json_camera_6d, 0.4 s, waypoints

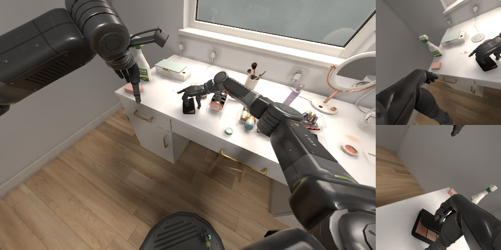R -2 -116 716, -35 54 76, -93 -25 -26, 54, tips 15 -21 118, 20 48 121, 5 48 119, -12 48 116, -28 113 96. L -172 -123 427, -5 64 76, 29 74 -61, 96, tips 15 12 123, 21 -106 124, 4 -106 125, -13 -107 122, -28 -104 102. Camera 506, 5 -64 -76
{"right": {"position": [-0.002, -0.116, 0.716], "rotation": [-0.052, 0.804, -0.592, -0.934, -0.250, -0.257], "gripper": 0.054, "thumb": [0.015, -0.021, 0.118], "index": [0.020, 0.048, 0.121], "middle": [0.005, 0.048, 0.119], "ring": [-0.012, 0.048, 0.116], "little": [-0.028, 0.113, 0.096]}, "left": {"position": [-0.172, -0.123, 0.427], "rotation": [0.955, -0.193, 0.226, 0.293, 0.740, -0.606], "gripper": 0.096, "thumb": [0.015, 0.012, 0.123], "index": [0.021, -0.106, 0.124], "middle": [0.004, -0.106, 0.125], "ring": [-0.013, -0.107, 0.122], "little": [-0.028, -0.104, 0.102]}}

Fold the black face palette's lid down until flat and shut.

{"right": {"position": [0.006, -0.106, 0.726], "rotation": [-0.039, 0.807, -0.589, -0.981, -0.144, -0.132], "gripper": 0.054, "thumb": [0.015, -0.022, 0.118], "index": [0.020, 0.047, 0.121], "middle": [0.005, 0.048, 0.119], "ring": [-0.012, 0.048, 0.116], "little": [-0.029, 0.113, 0.096]}, "left": {"position": [-0.172, -0.123, 0.427], "rotation": [0.955, -0.194, 0.225, 0.293, 0.740, -0.605], "gripper": 0.096, "thumb": [0.015, 0.012, 0.123], "index": [0.021, -0.106, 0.124], "middle": [0.004, -0.106, 0.125], "ring": [-0.013, -0.107, 0.122], "little": [-0.028, -0.104, 0.102]}}
